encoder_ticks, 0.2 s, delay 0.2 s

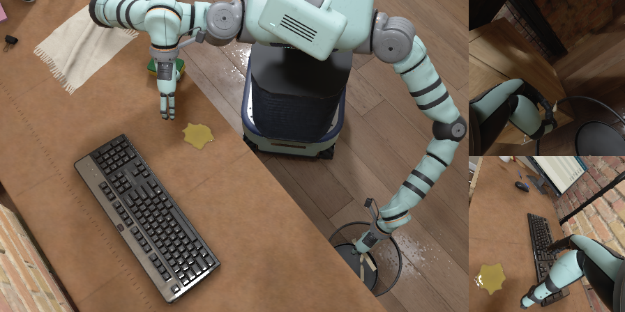R joints 103 108 -19 123 147 -123 94, 474 -299 959, -1 0 -100, 100 0 -1, 81, tips 13 -10 103, 18 89 104, 3 90 105. L joints 60 56 -48 79 76 -39 9, 656 246 423, -3 -5 -100, -85 52 0, 0, tips 14 -31 91, 16 -41 91, 6 -37 53. Torso joints 7. Camera 1017 -35 2020, -36 -9 -93, -14 99 -4
3223,3276,1832,3452,3725,649,3114,81,13,-10,103,18,89,104,3,90,105,2731,2690,1503,2945,2916,1603,2150,0,14,-31,91,16,-41,91,6,-37,53,7

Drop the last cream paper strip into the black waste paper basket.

3223,3277,1832,3452,3725,650,3113,81,13,-10,103,18,89,104,3,90,105,2704,2623,1492,2803,2934,1708,1977,0,15,-37,88,17,-35,88,6,-37,54,7
